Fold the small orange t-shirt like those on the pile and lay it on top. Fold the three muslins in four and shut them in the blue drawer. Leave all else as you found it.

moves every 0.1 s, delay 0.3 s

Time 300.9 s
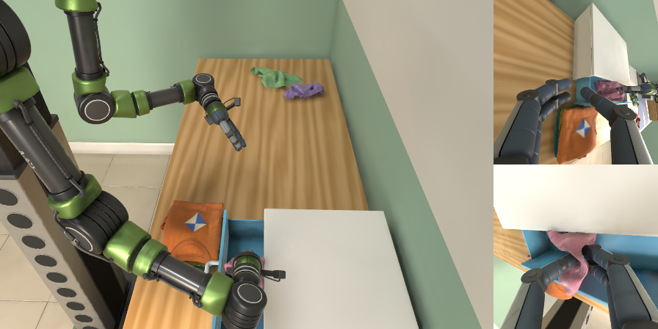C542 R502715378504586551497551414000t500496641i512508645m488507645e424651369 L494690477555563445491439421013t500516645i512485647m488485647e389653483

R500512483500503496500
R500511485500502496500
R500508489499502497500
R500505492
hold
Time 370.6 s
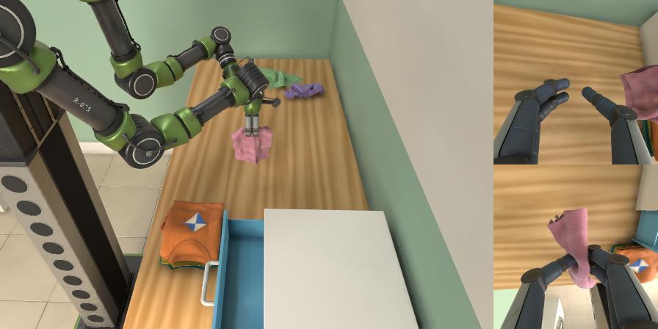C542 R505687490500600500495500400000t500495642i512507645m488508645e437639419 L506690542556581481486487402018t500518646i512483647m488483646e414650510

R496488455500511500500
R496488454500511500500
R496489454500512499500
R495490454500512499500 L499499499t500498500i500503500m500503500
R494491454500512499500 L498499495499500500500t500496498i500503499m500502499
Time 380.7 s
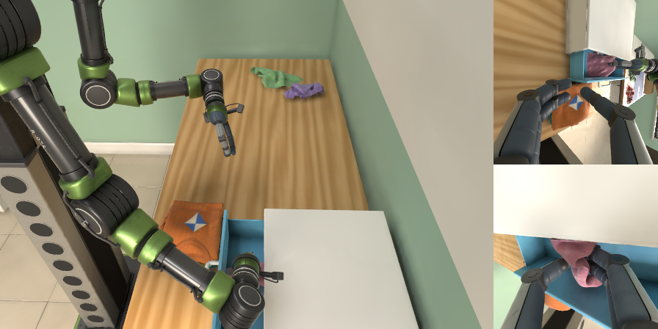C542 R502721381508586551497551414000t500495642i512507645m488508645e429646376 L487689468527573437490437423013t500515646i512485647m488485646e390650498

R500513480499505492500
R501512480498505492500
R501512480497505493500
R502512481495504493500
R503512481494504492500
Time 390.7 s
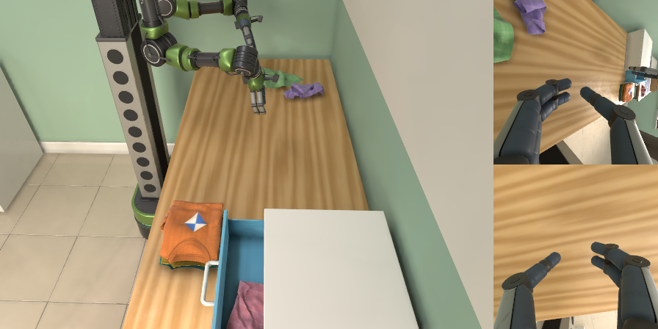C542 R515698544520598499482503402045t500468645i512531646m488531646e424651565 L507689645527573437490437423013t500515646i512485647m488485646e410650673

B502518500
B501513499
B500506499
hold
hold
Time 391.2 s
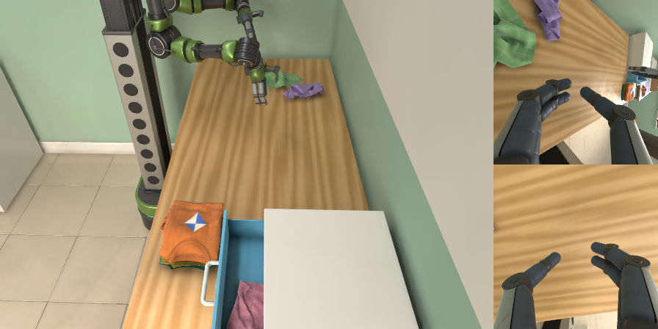C542 R517698558520598499482503402045t500468645i512531646m488531646e426651579 L509689659527573437490437423013t500515646i512485647m488485646e412650688

hold
hold
hold
hold
R499498505500501500500t500501500i500499500m500499500 L501499501501501500500t500509500i500492500m500492500
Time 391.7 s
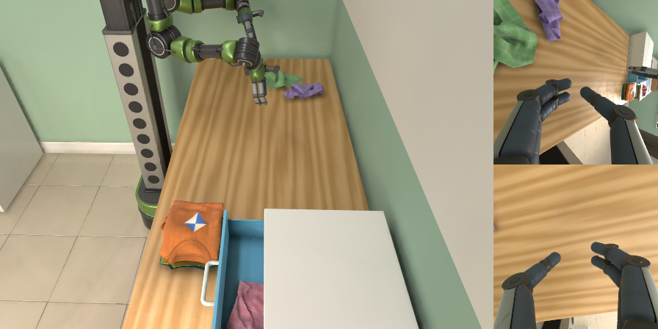C542 R517698557520598499481503402045t500468645i512531646m488531646e426651581 L509689659527573437490437423013t500515646i512485647m488485646e412650689

R499497509t500507499i500495499m500495499 L504499501503502499500t500514500i500487500m500487500
R500495518500503501500t500502500i500498500m500498500 L510498502506504498500
R501492527501505502500t500507498i500494499m500494499 L516498504509506497500
R502489536501506503500t500499501i500500501m500500501 L522498506511508497500
R503488543501507503500 L526498507513509496500
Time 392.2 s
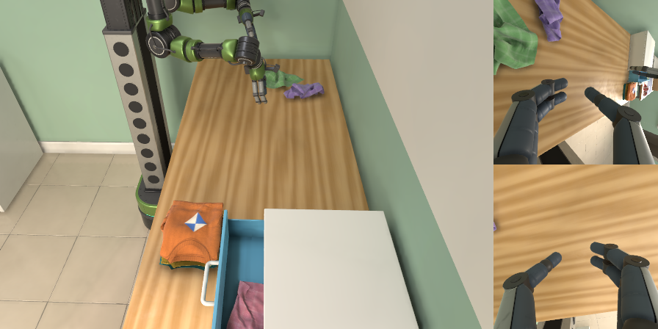C542 R517698559520598499481503402042t500470645i512530646m488529646e426651581 L510689659526574438489438422025t500522646i512480647m488479646e413650690

R503487546501508503500 L527497507514510496500
R502487547501508503500m500501500 L528497507515510496500
R502486547502508503500t500499500 L528497506515510496500
R502486547502508503500 L528497506515510495500
R502486547502508503500 L528497506515510495500
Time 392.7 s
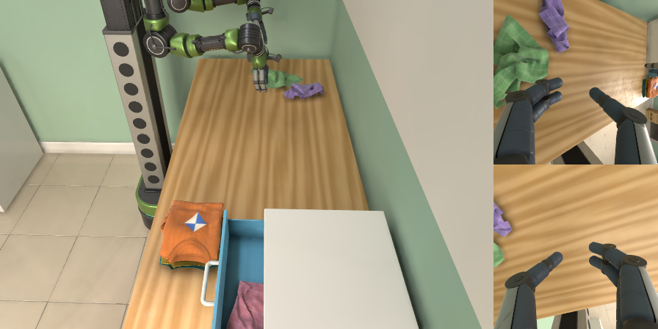C542 R518693575515599498471502404039t500471646i512528647m488528647e422651583 L520688662524582448476454415040t500529646i512472647m488472646e424651692

R502486547501508503500 L528497506515510496500
R503487548501508503500 L528497506515510496500
R503487547502508503500 L528497506515510496500
R503486547502508503500 L528497506515510495500
R502486547502508503500 L528497506515510495500
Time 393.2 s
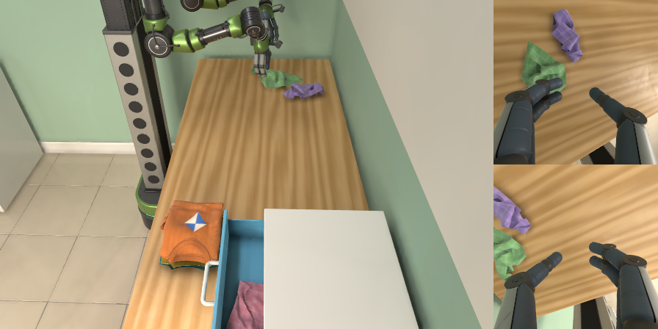C542 R519688595510599498460502408040t500471646i512528647m488528647e422651582 L532688665523590464460475412040t500529646i512472647m488472646e439650694

R502486547501508503500 L527497506515510495500
R502487547501508502500 L527497506515510496500
R502487547502508503500 L527498506515510496500
R502487546502508503500 L527497505514510496500
R502487543502508503500 L525498505513510496500
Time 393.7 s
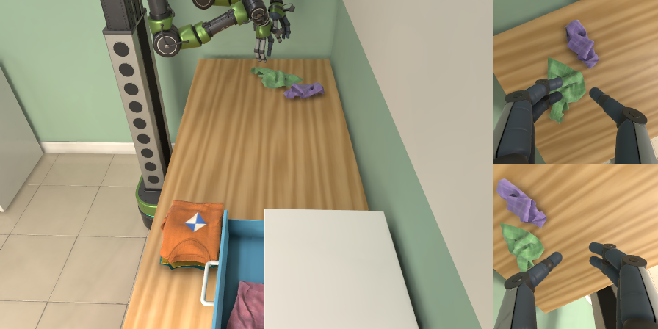C542 R521682614505600498449501414040t500471646i512528647m488528647e427651583 L544687667525595480447496415040t500529646i512472647m488472646e453648693

R501489538501507502500 L522498504512509496500
R501491529501505502500 L517498504510506497500
R500494520501503501500 L511498502507504498500
R500496511 L505498501
hold
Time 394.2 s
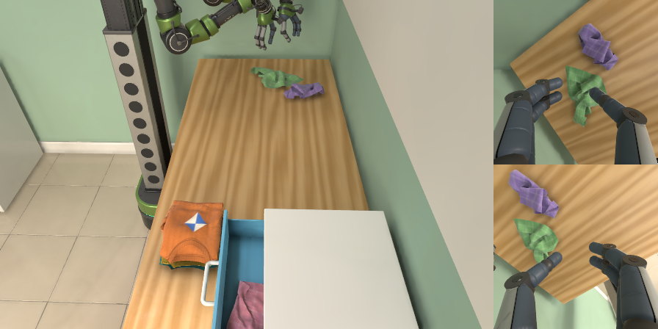C542 R522678632501600499440500420040t500471646i512528647m488528647e435650587 L555687670528596495436515425040t500529646i512472647m488472646e464644691

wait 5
R499500499
hold
hold
R498501499 L499501500
R498505499e501506501 L499505500e501505500
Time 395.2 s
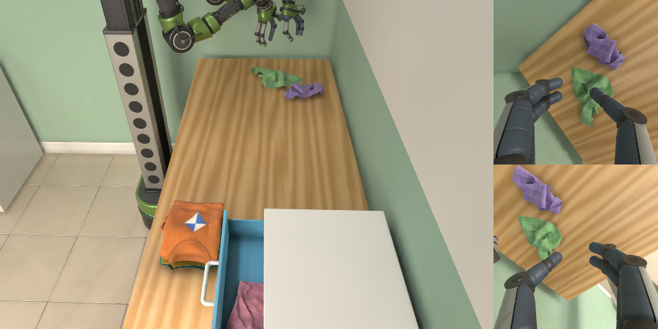C542 R523677636500600500438500421040t500471646i512528647m488528647e437650589 L558687671529596499434519427040t500529646i512472647m488472646e467642690

R499512500e502513501 L499512500e501513500
R499520500e502521501 L499520500e501521500
R499527500e501525501 L499527500e501525500
R499532500e500527500 L499532499e501527500
R499532500e500527500 L499532499e501527500
R499529500e500527500 L499529499e501527500
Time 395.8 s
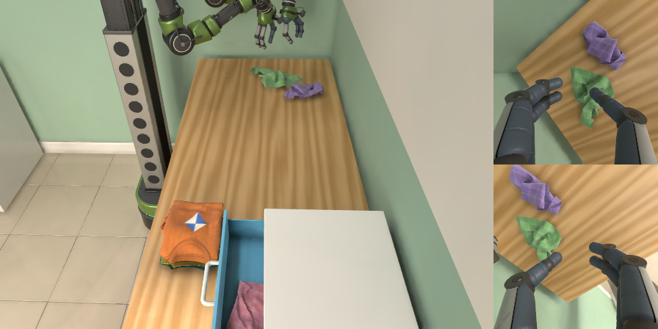C542 R523680636500600500438500421040t500471646i512528647m488528647e437653589 L557690671529596499434519427040t500529646i512472647m488472646e467646690

R499527499e501527500 L499527500e501526500
R499525499e502527501 L499525500e501526500
R499527499e501527500 L499526500e501527500
R499526500e501527501 L499526500e501527500
R499526500e501527501 L499526500e501527500
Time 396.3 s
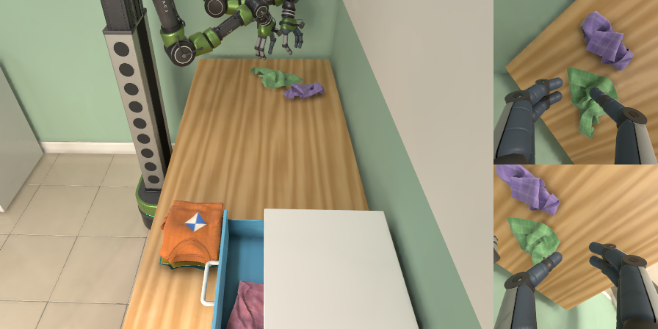C542 R523693636500600500438500421040t500471646i512528647m488528647e437665589 L558703671529596499434519427040t500529646i512472647m488472646e467657690

R499526500e502527501 L499526500e501527500
R499527500e501527501 L499526500e501527500
R499526500e501527501 L499526500e501527500
R499525500e502527501 L499525500e501526500
R498521500e503526501 L499521500e502526500
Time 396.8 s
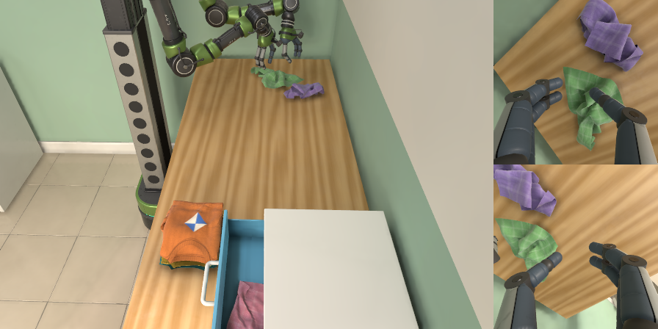C542 R523705636500600500438500421040t500471646i512528647m488528647e437676589 L558715671529596499434519427040t500529646i512472647m488472646e467669690

R499516500e503522501 L499515499e502522500
hold
L499503499
hold
hold
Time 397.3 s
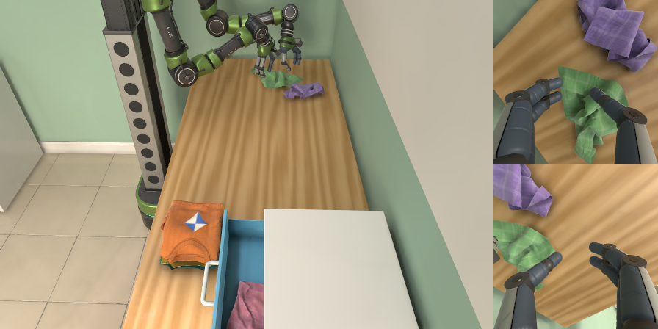C542 R523714636500600500438500421040t500471646i512528647m488528647e437687589 L557724671529596499434519427040t500529646i512472647m488472646e467680690

L500504501500501502500
L502509501501502504500
L505516501501504507500
L506523501502505510500
L506527502502506513500
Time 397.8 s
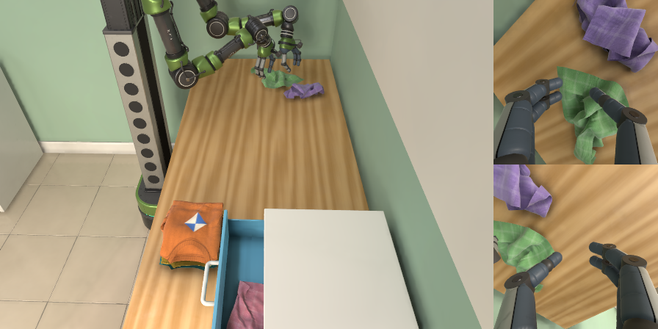C542 R523715636500600500438500421040t500471646i512528647m488528647e437688589 L557726671529596499434519427040t500529646i512472647m488472646e468681690

L505530502502506514500
L504530501502506513500
L503529501502505511500
L502523500502504509500
L500517500501503506500
